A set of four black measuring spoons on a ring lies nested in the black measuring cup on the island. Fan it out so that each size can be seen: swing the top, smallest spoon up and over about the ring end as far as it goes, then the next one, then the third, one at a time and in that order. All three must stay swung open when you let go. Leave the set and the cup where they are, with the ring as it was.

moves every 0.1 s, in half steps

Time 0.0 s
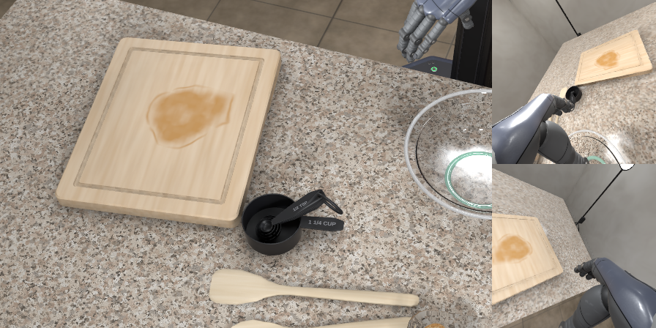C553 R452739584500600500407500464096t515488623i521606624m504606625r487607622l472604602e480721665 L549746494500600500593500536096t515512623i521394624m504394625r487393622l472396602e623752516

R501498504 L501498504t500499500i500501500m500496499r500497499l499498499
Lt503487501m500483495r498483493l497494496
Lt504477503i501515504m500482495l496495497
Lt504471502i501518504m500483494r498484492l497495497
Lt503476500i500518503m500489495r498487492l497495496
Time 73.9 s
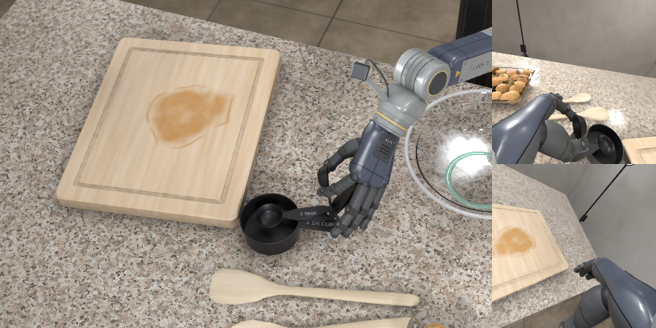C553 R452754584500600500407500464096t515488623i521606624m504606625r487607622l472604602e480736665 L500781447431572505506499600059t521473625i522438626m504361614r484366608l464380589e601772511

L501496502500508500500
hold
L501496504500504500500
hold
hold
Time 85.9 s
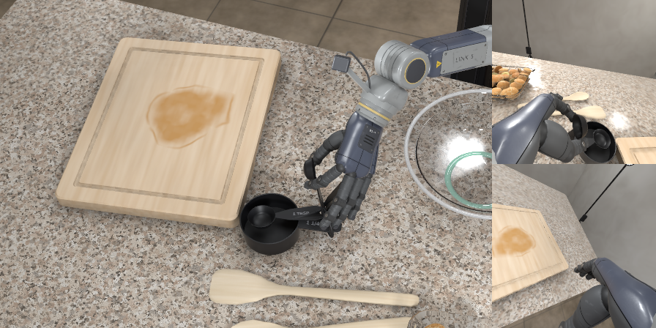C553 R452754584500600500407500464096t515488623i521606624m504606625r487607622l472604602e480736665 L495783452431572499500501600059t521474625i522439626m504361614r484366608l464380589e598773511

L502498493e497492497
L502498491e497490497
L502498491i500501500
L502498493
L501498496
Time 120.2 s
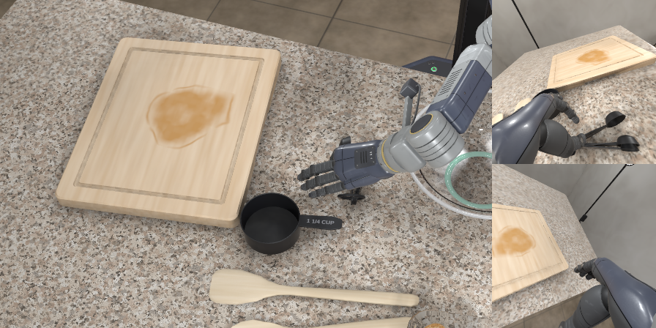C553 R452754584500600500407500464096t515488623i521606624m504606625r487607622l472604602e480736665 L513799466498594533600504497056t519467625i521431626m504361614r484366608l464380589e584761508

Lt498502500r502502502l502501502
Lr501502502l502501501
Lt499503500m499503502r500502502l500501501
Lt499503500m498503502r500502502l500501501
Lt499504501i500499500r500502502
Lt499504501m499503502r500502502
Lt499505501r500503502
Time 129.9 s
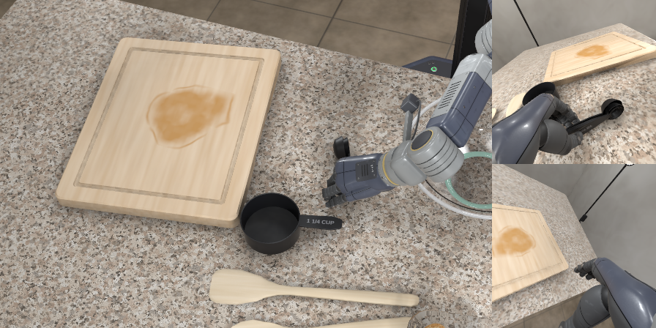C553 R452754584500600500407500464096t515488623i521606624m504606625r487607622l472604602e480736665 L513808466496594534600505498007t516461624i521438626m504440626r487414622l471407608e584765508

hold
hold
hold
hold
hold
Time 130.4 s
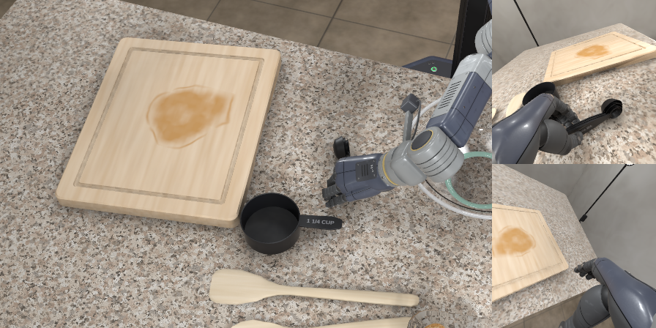C553 R452754584500600500407500464096t515488623i521606624m504606625r487607622l472604602e480736665 L513808466496594534600505498007t516461624i521438626m504440626r487414622l471407608e584765508

hold
hold
hold
hold
L497492505499492498500
L492488507499484496500
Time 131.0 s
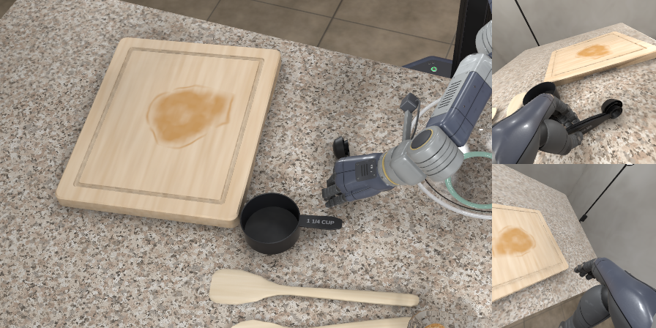C553 R452754584500600500407500464096t515488623i521606624m504606625r487607622l472604602e480736665 L512808466496594534600504500007t516461624i521438626m504440626r487414622l471407608e585765508

L490486509500482494500
L490486507500482494500
L490486507500484494500
L490486507501484496500
L490486507501482496500
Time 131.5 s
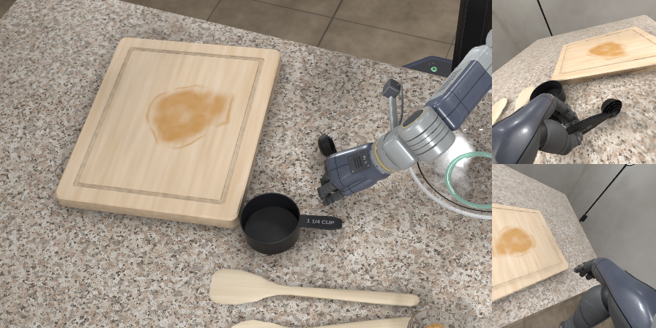C553 R452754584500600500407500464096t515488623i521606624m504606625r487607622l472604602e480736665 L509805468496594533599499516007t516461624i521438626m504440626r487414622l471407608e589766508

L490488507500484494500
L493492506501490496500
hold
hold
hold
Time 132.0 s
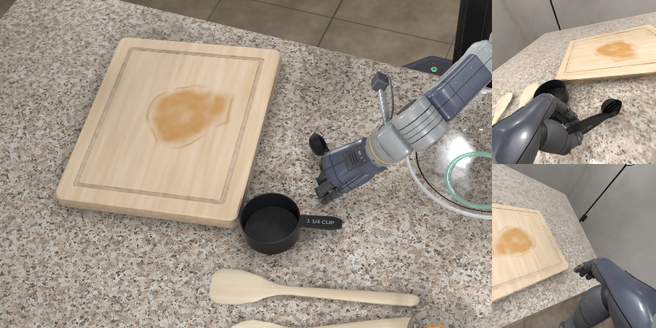C553 R452754584500600500407500464096t515488623i521606624m504606625r487607622l472604602e480736665 L507803468496594534597495524007t516461624i521438626m504440626r487414622l471407608e590765508

L496490507501488498500
L488484510503476495500
L486482510502474493500
L487480512502474493500
L487482512502472493500e505484496
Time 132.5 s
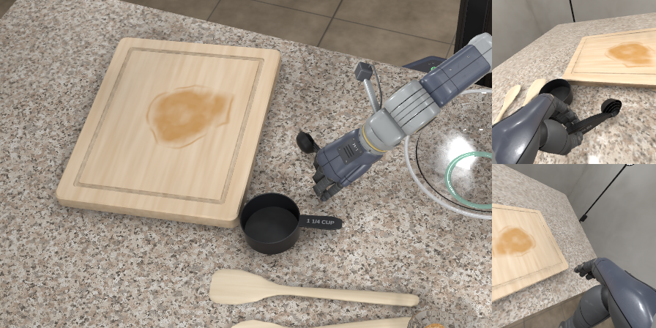C553 R452754584500600500407500464096t515488623i521606624m504606625r487607622l472604602e480736665 L505801470494594535591491540007t516461624i521438626m504440626r487414622l471407608e592764508

L486484510502472493500e500476494
L488484510504472493500e494480495
L488482508504472493500
L486484510504474493500
L488486508502474493500
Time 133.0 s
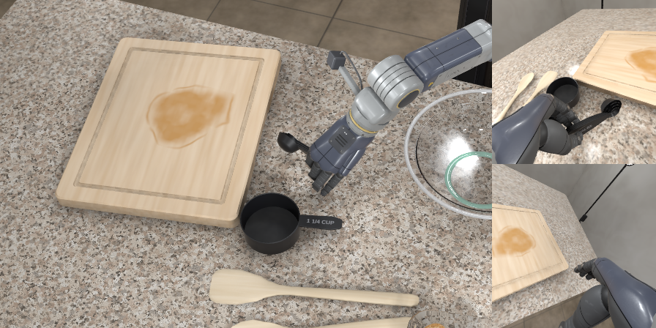C553 R452754584500600500407500464096t515488623i521606624m504606625r487607622l472604602e480736665 L500796472491593536575482564007t516461624i521438626m504440626r487414622l471407608e592759507

L490486507502474493500
L489486505504472493500
L491488505504472493500
L490488503504472493500
L490490503507474494500e474476497
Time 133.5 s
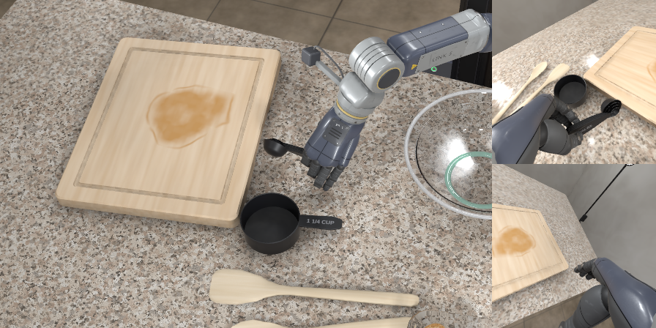C553 R452754584500600500407500464096t515488623i521606624m504606625r487607622l472604602e480736665 L497793472488592537555475580007t516461624i521438626m504440626r487414622l471407608e589754507

L492490500509474495500
L494490500512474497500
L494490500513474496500
L494490500513474496500
L492490500511474495500
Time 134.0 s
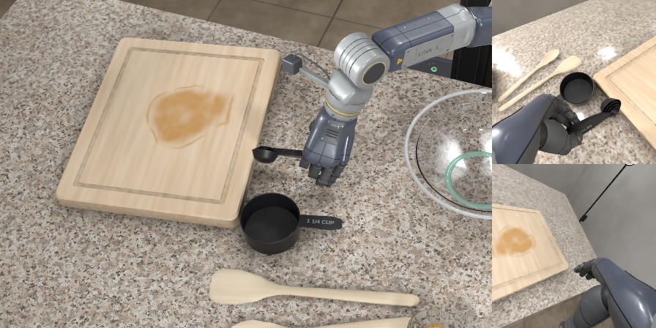C553 R452754584500600500407500464096t515488623i521606624m504606625r487607622l472604602e480736665 L494791472482588543532464587007t516461624i521438626m504440626r487414622l471407608e583750507

L494492500511474495500
L494492502512474497500
L494492502512474497500
L494492500512474497500
L494492500512474497500
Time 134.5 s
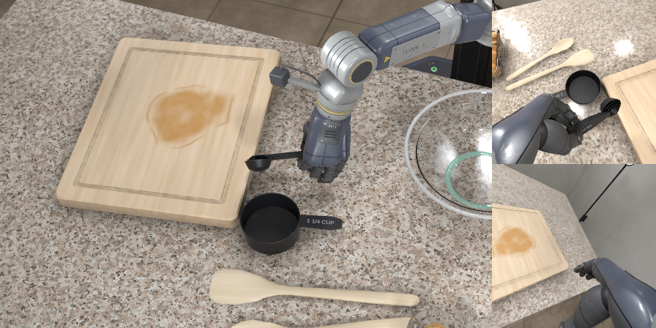C553 R452754584500600500407500464096t515488623i521606624m504606625r487607622l472604602e480736665 L492789471474584548508453588007t516461624i521438626m504440626r487414622l471407608e577748507

L494492500512474497500
L494494502511474495500e469484507
L496494501511474495500
L496494501512474497500
L496494499512474497500
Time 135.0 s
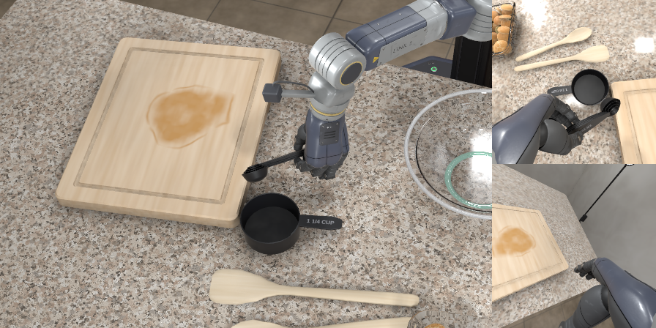C553 R452754584500600500407500464096t515488623i521606624m504606625r487607622l472604602e480736665 L490788471465580549485443581007t516461624i521438626m504440625r487414622l471407608e570745509

L494494500512474497500
L494496502512476497500
L499498502508486498500
hold
hold
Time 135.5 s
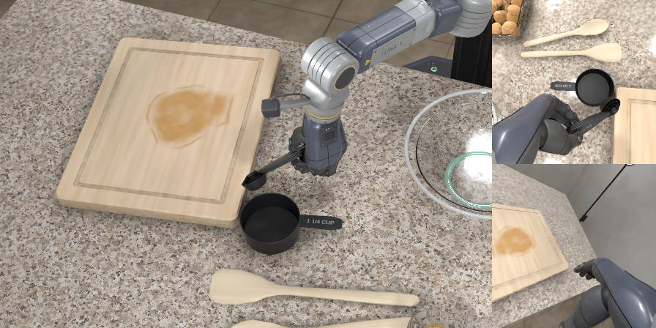C553 R452754584500600500407500464096t515488623i521606624m504606625r487607622l472604602e480736665 L488788470459577549470438572007t516461624i521438626m504440625r487414622l471407608e565744511

hold
L500498500506490505500
L499500498513478509500
L501500498515474510500
L503500497515476510500
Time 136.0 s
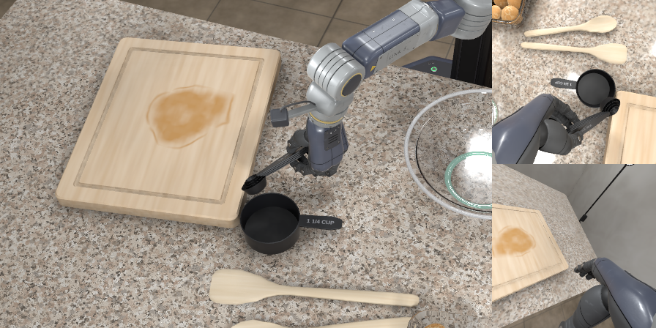C553 R452754584500600500407500464096t515488623i521606624m504606625r487607622l472604602e480736665 L487788469449570549465431563007t516461624i521438626m504440625r487414622l471407608e565745510

L501500498515476510500
L501500498515476510500
L501500498513476511500
L502500499513476511500
L502500499516476512500
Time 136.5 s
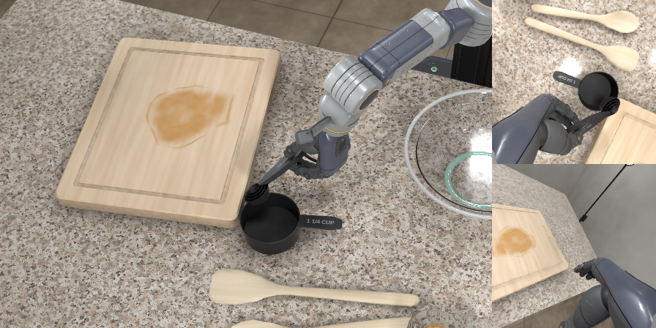C553 R452754584500600500407500464096t515488623i521606624m504606625r487607622l472604602e480736665 L486788467432558545460419544007t516461624i521438626m504440625r487414622l471407608e569749509

L500502500516476512500e511510495
L500502500515476510500
L502500501515476510500
L502500501515476510500
L502502501513476511500
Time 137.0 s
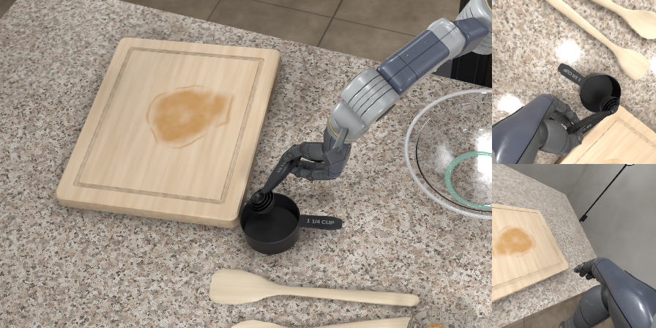C553 R452754584500600500407500464096t515488623i521606624m504606625r487607622l472604602e480736665 L486788466417544535461410521007t516461624i521438626m504440625r487414622l471407608e574753508

L501502502513476511500
L501504502515476510500
L502502501515476510500
L501504504513478511500
L501508502509486508500
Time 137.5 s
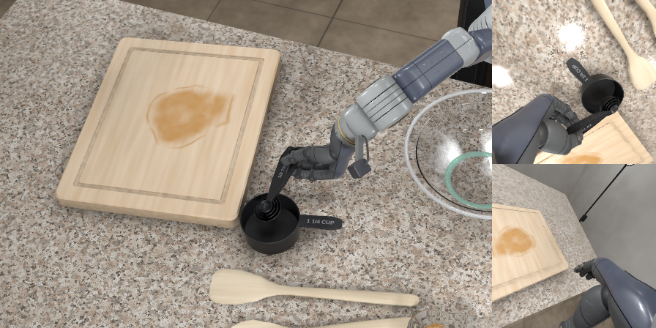C553 R452754584500600500407500464096t515488623i521606624m504606625r487607622l472604602e480736665 L485789465408533521467406502007t516461624i521438626m504440625r487414622l471407608e581760508

L500516500
L502522499
L501526502
L501522502
L501518502
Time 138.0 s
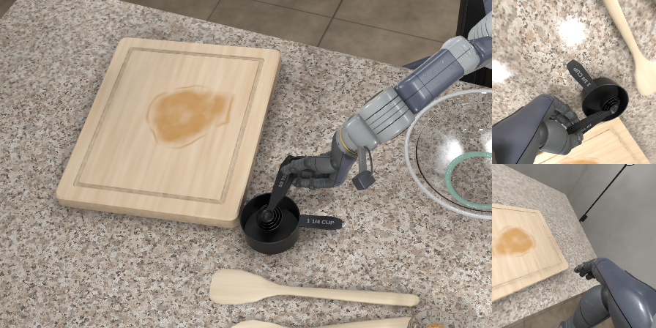C553 R452754584500600500407500464096t515488623i521606624m504606625r487607622l472604602e480736665 L485795465406530518469405498007t516461624i521438626m504440625r487414622l471407608e581764509

L501516502
L499514504e496498499
Le496496499
hold
L503498503
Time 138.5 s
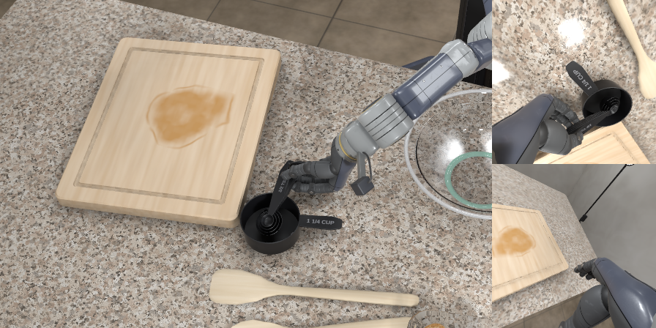C553 R452754584500600500407500464096t515488623i521606624m504606625r487607622l472604602e480736665 L485799464406530518469405498007t516461624i521437626m504440625r487414622l471407608e581765509

hold
hold
L500502500502502501500
L501508498504506505500
L501510498504508505500
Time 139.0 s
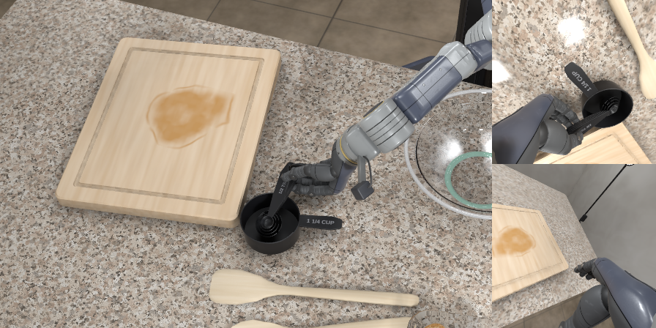C553 R452754584500600500407500464096t515488623i521606624m504606625r487607622l472604602e480736665 L485800464406528521471404497007t516461624i521437626m504440625r487414622l471407608e579765509

L501508498506506505500
L500506500503504503500
L501504502
hold
L501500504
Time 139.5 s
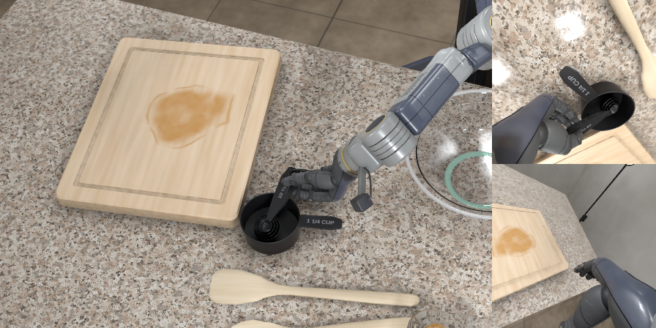C553 R452754584500600500407500464096t515488623i521606624m504606625r487607622l472604602e480736665 L484802463407526525473404496007t516461624i521437626m504440625r487414622l471407608e576765510

hold
hold
hold
Lt502501500i499499500m500499500r500497500l501499499
Lt504501500
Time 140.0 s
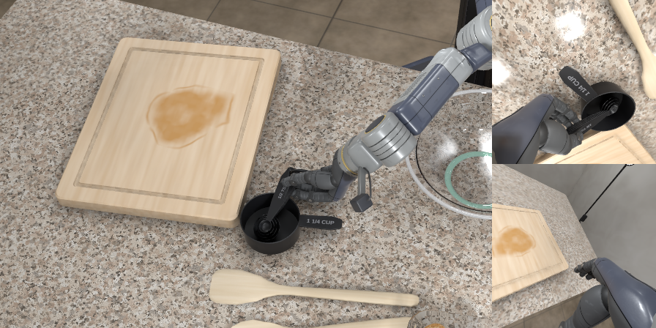C553 R452754584500600500407500464096t515488623i521606624m504606625r487607622l472604602e480736665 L484802463407526525473404496008t517462624i521437627m504440626r487413622l472407608e576765510

Lt504501500i500499500l501500500
Lt502501500i500499500m500499500r500497500
Lt499501500
Lt498502500i500499500m500499500r500497500
Lm500499500
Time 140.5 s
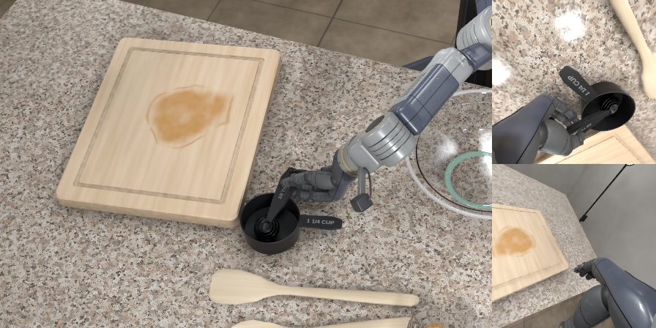C553 R452754584500600500407500464096t515488623i521606624m504606625r487607622l472604602e480736665 L484802463407526525473404496011t519464624i520435627m504438626r487409622l473407608e576765510

Lt499502500i500499500m500499500l500499500
Lt499502500m500499500
Lt499502500i500499500m500499500l500499499
Lt499503500m500499500
Li500499500m500499500l500499500
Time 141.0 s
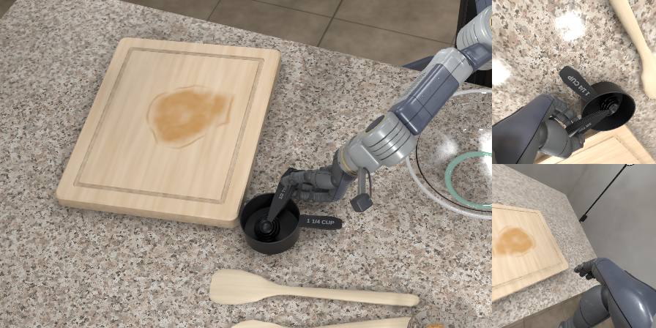C553 R452754584500600500407500464096t515488623i521606624m504606625r487607622l472604602e480736665 L484802463407526525473404496016t517467624i520434627m504437626r487408622l473409608e576765510

Lt499507500i501497500m500497500
Lt498507500l499497499
Lt498507500i500497500m500497499
Lt499505500i500497499m500497499l500498499
Li500497500m500496500
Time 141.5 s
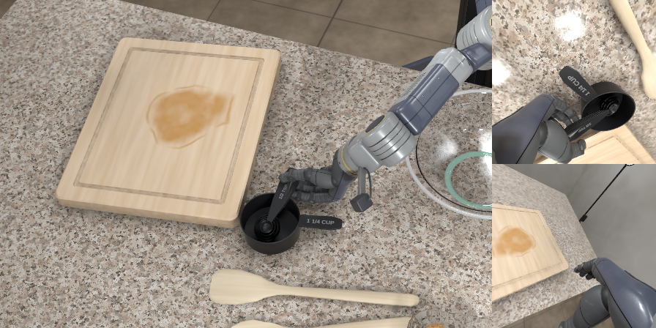C553 R452754584500600500407500464096t515488623i521606624m504606625r487607622l472604602e480736665 L484802463407526525473404496029t515476624i521430626m504433625r487408622l472406607e576765510

Li500497500m500496501
L503498503i500498499
L508498500i500498499
L513498496i500500499l499498499
L517496493
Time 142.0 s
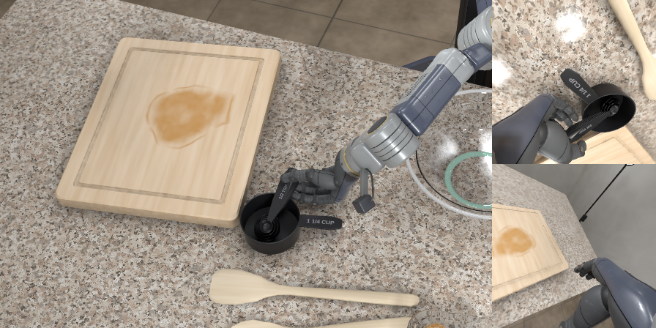C553 R452754584500600500407500464096t515488623i521606624m504606625r487607622l472604602e480736665 L486802463407526525473404496034t515477624i521427625m504429626r487408622l473407608e577765510

L519496493
L518496491l500498499
L518496491
L519496493
L518494491l499498499
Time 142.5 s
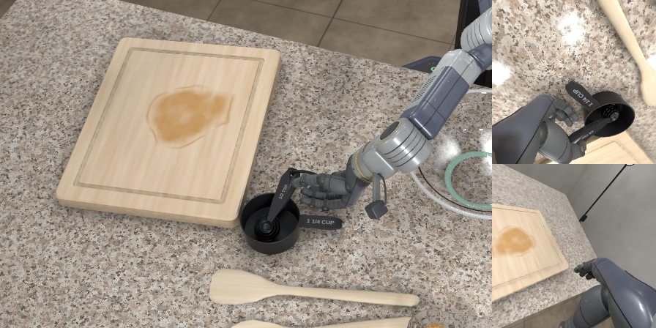C553 R452754584500600500407500464096t515488623i521606624m504606625r487607622l472604602e480736665 L490802460406526525473404496034t515477624i521427625m504429626r487408622l474410609e578765509

L514486490
L510478491
L508472491l500498499
L507466494
L504460499493504496500
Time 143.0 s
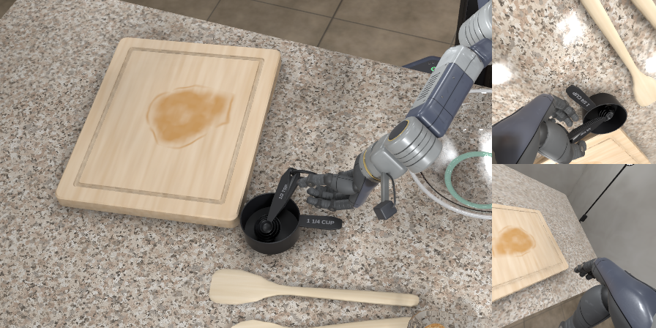C553 R452754584500600500407500464096t515488623i521606624m504606625r487607622l472604602e480736665 L493796456407526525473404496034t515477624i521427625m504429626r487408622l474412609e577760509

L502454501487508489500l499498499
L499456502483510486500
L497460503482510487500
L497466505479510485500l500498499
L497472505479510483500
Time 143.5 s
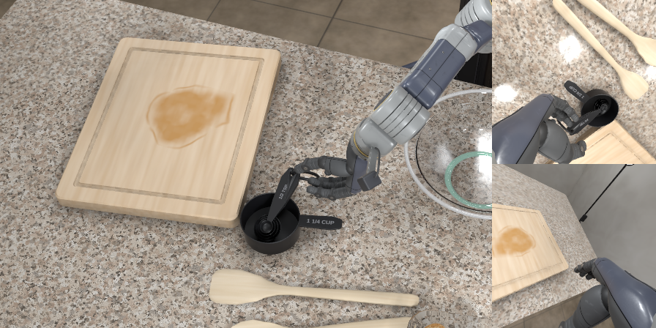C553 R452754584500600500407500464096t515488623i521606624m504606625r487607622l472604602e480736665 L493787456412539527463408511034t515477624i521427625m504429626r487408622l474414610e574751508

L493478506479512483500
L490478509479512483500l499498499
L489480512478512481500e474468505
L489482512478512481500e477468507
L489484512479512483500l500498499
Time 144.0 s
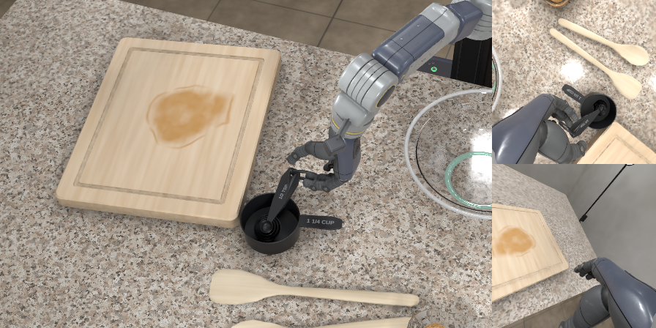C553 R452754584500600500407500464096t515488623i521606624m504606625r487607622l472604602e480736665 L490782457424559527451420534034t515477624i521427625m504429626r487408622l474416610e570744509

L489486512479512483500
L489490512479512483500
L489492512479512483500l500498500
L489496512478512481500
L487496512476514482500l499497499
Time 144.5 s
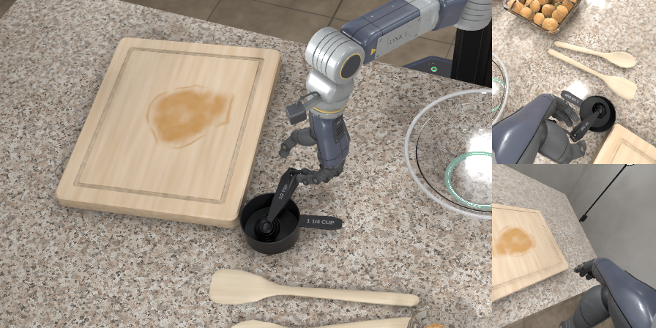C553 R452754584500600500407500464096t515488623i521606624m504606625r487607622l472604602e480736665 L487781459439577520444440557034t515477624i521427625m504429626r487408622l475416610e565740511

L489498512476514482500l499495499
L489502512476514482500l499494499
L489506512476512482500l499494498
L489508512476512482500l499495498
L489510512477514479500l499497499
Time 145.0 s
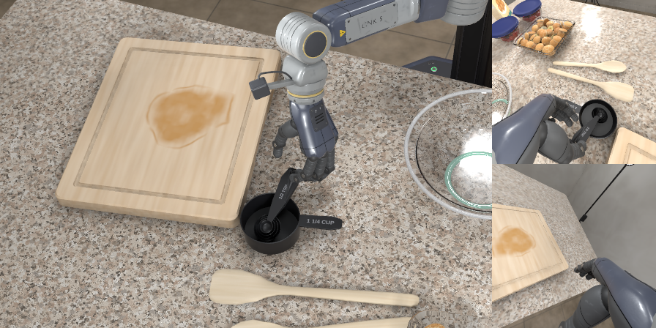C553 R452754584500600500407500464096t515488623i521606624m504606625r487607622l472604602e480736665 L484782461456589508444465575034t515477624i521427625m504429626r487408622l474411609e562738512

L489514512477514479500l499498499
L487516512476514482500l499498499e480498510
L489518512476512482500
L489518512476512482500l500498499
L489520513479512483500
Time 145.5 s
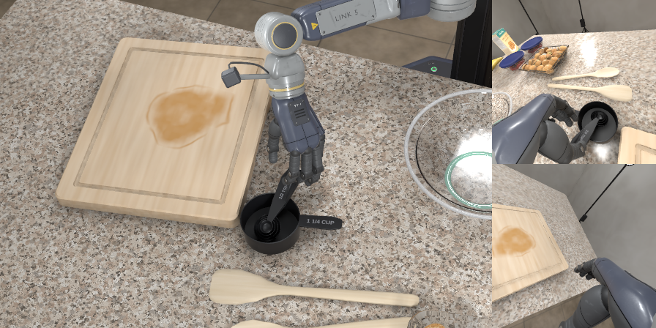C553 R452754584500600500407500464096t515488623i521606624m504606625r487607622l472604602e480736665 L481788462473596492450494587034t515477624i521427625m504429626r487408622l474412609e557738515

L494512508487508489500
Ll499498499
hold
hold
L503498503l500498499
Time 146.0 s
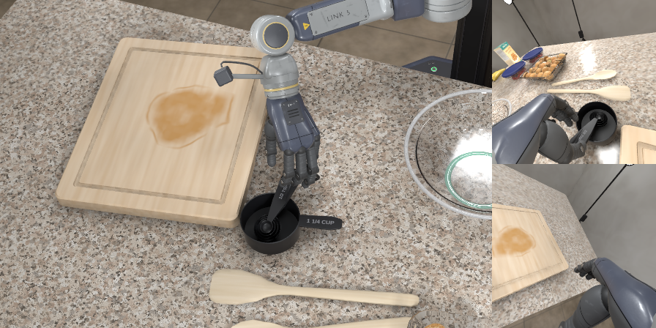C553 R452754584500600500407500464096t515488623i521606624m504606625r487607622l472604602e480736665 L480790463478597487453501588034t515477624i521427625m504429626r487408622l474414610e555739515

Lt504499500i500503500m500497499r500494499
Lm501494501r500493499l501497499
Li500503500m501493501r500493499l500498499
Lm501493501r499493499l499498500
Lm500493501r499493499l498498500
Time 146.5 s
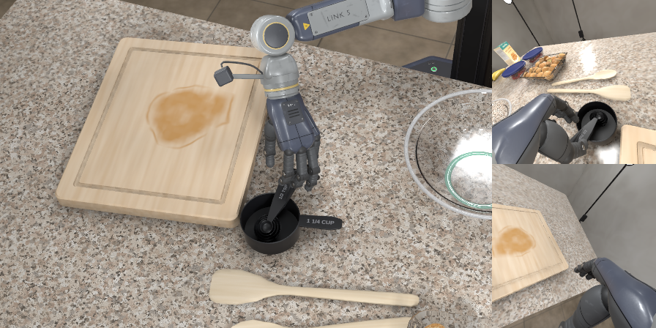C553 R452754584500600500407500464096t515488623i521606624m504606625r487607622l472604602e480736665 L480790463478597487453501588035t519476624i521431625m505420626r487398621l474414610e555739515

Lm500493501r499493498
Lm500493500r500493498l499498499
Lm500493500r500494498l500498499
Lm500493500r500494498
Lm500493500r499494498l500498499
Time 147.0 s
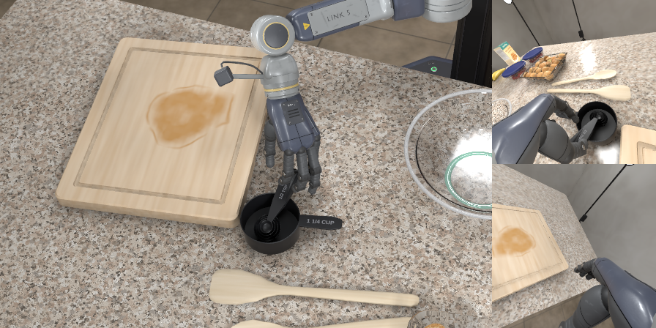C553 R452754584500600500407500464096t515488623i521606624m504606625r487607622l472604602e480736665 L480790463478597487453501588041t519476624i521431625m505409627r486387617l474415610e555739515

Lm500493500r499494497
Lm500493499r499494497
Lm500493499r500494497l499498500
Lm500482497r500492497l499494498
Lm500482496r500493497l499494498
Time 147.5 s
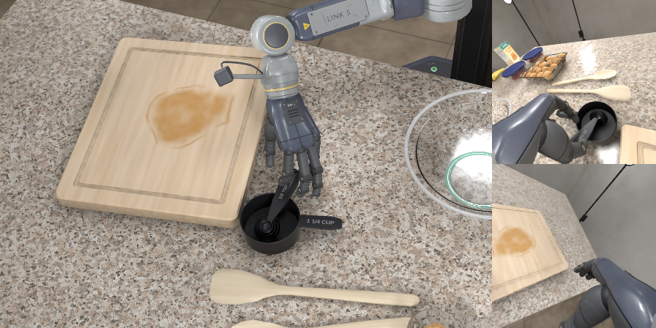C553 R452754584500600500407500464096t515488623i521606624m504606625r487607622l472604602e480736665 L480790463478597487453501588050t519476624i521431625m505391625r485376613l474413609e555739515

Lm500482495r499494497l498492497
Lm500483493r499494498l497489496
Lm500486494r499495498l497489495
Lm500490496r500495498l497490495
Lm500494498r500497498
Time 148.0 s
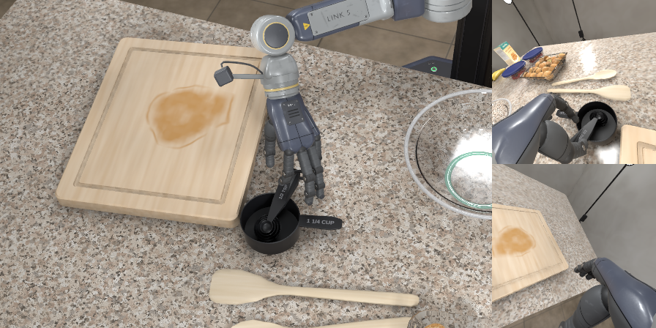C553 R452754584500600500407500464096t515488623i521606624m504606625r487607622l472604602e480736665 L480790463478597487453501588061t519476624i521431625m504368617r484367609l470399604e555739515

Lt501502500i500493500m500495498l501494496
Lt501500500i500483501m500495498l500494497
Li500483501m500495498l498495497
Li500484500l497495497
Lm500498499l497493495
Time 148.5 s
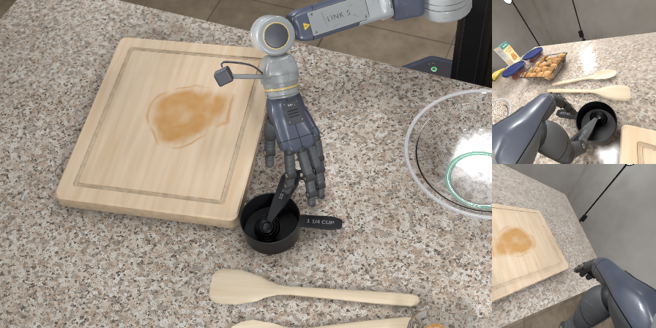C553 R452754584500600500407500464096t515488623i521606624m504606625r487607622l472604602e480736665 L480790463478597487453501588075t520476624i521410626m504361614r484366608l468392600e555739515

Li500495499l498494495
Ll498495496
Li500499500l499495496
hold
Ll499496496
